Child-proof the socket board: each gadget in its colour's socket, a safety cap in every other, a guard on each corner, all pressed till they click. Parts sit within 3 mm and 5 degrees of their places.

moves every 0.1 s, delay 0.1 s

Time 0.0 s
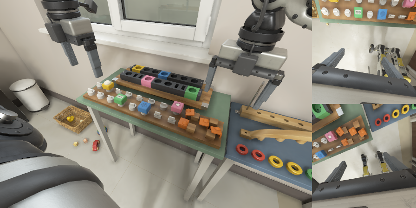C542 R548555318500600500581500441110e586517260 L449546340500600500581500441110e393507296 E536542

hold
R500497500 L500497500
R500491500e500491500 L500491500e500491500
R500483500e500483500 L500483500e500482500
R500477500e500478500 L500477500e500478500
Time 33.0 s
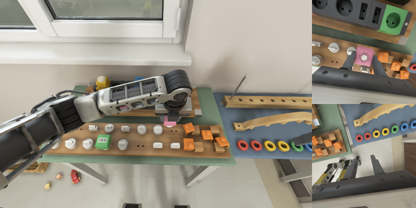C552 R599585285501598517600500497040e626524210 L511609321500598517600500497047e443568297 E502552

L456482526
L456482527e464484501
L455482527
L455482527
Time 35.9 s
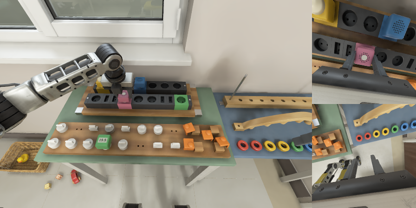C552 R599585285501599517600500497040e626524209 L465609349500598518600500498047e410560292 E502552

hold
hold
L501497500499501500510
L501497500499501500509
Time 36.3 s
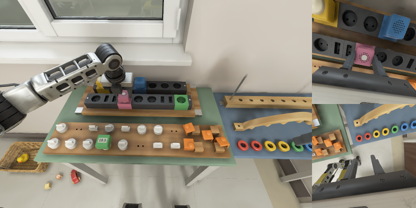C552 R599585285501598517600500497040e626524209 L465609348500598518600500497047e410560292 E502552

L500498499
hold
L499499500
L499489499
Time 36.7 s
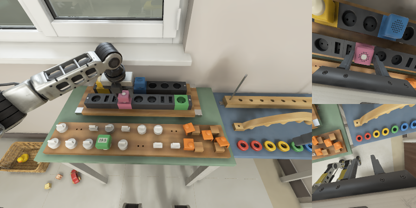C552 R599585285501598517600500497040e626524209 L465609348500598517600500497056e410560293 E502552

L499479496500501500500
L497480488501510499500
L493486480502521498500
L490497470502530497500
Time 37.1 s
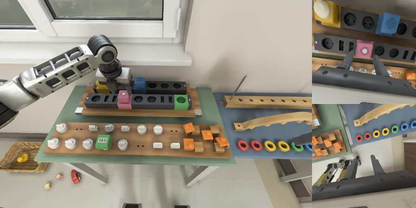C552 R599585285501598517600500497040e626524209 L464601345503598518599499486056e407558292 E502552

R500500500 L489506464503536497508
L489510461503538497500
L488510460503538496500
L488510459503539496500e469487466
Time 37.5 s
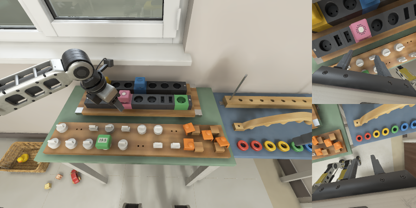C552 R599585285501598517600500497040e626524210 L459603329518597517577497436064e392556280 E502552

L488510459503539497500e473484468
L488510459503538497500
L487510460503537497500
L489512465502532497500
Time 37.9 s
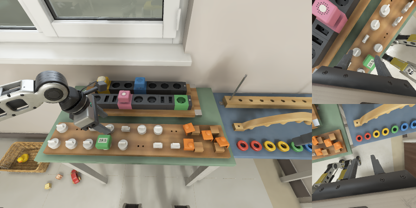C552 R599585285501598517600500497040e626524210 L454608310531595507529498404064e380550265 E502552

L492513473501525498500
L495510485501515499500
L498506495
L500503500
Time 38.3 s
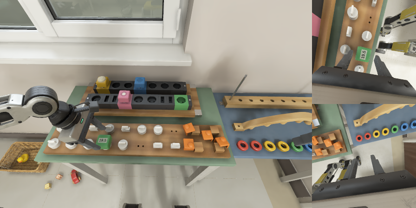C552 R599585285501598517600500497040e626524210 L450612301534594499498500400064e376547258 E502552

hold
hold
hold
L500511500
L500520501
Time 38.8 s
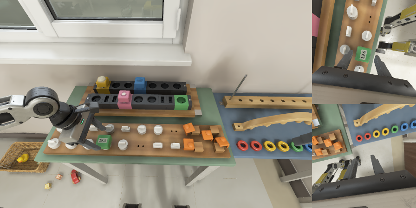C552 R599585285501598517600500497040e626524210 L450613301534594499498500400064e376547258 E502552

L500518501
L500512500
hold
L500502500
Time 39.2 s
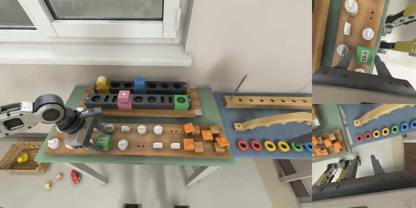C552 R599585285501598517600500497040e626524210 L450620301534594499498500400064e377550258 E502552

hold
L500500500500500500460
L500500500500500500460
L500500500500500500460
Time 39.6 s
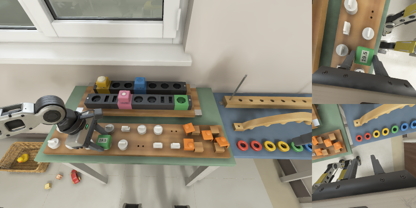C552 R599585285501598517600500497040e626524210 L450621301534594499498500400047e377550258 E502552

L500500500500500500490
L500493500500500500490
L500482500500500500490
L506473504
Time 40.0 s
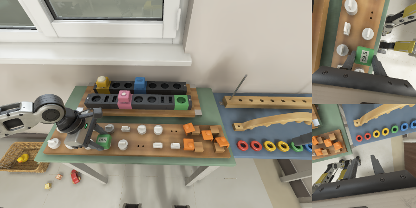C552 R599585285501598517600500497040e626524209 L451618301534594499498500400047e377550258 E502552

L517468510
L529473517
L537484523
L541491525e529517540
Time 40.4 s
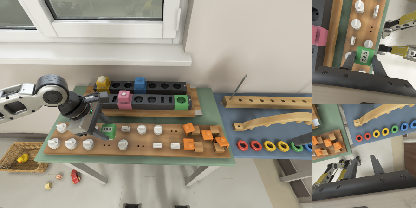C552 R599585285501598517600500497040e626524210 L460607307534594499498500400047e380551265 E502552

L542493525
L543493526
L543493525
L542493525
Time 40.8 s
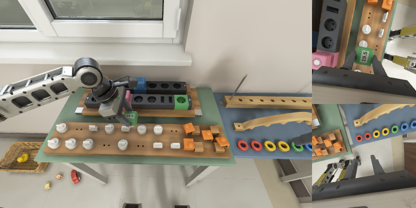C552 R599585285501598517600500497040e626524210 L479603318534594499498500400047e395557282 E502552

L542493526
L543493526
L543493525
L542493525
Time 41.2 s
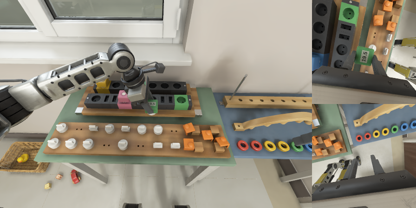C552 R599585285501598517600500497040e626524209 L498600329534594499498500400047e413559295 E502552

L542493525
L543493525
L543493526
L537498523
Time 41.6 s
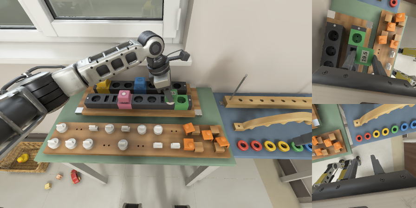C552 R599585285501598517600500497040e626524209 L517597340534594498498499400047e434556303 E502552

L529505518
L518508512
L508507506
L501504502
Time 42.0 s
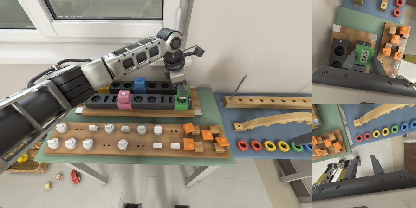C552 R599585285501598517600500497040e626524209 L528599347534594499498500400047e451552305 E502552

L499502500
hold
hold
hold
L499508500
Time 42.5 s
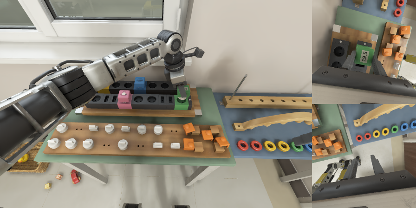C552 R599585285501598517600500497040e626524210 L528600347534594499498500400047e451553305 E502552

L499516501
L499518500500501500500
L500516500
L500515500
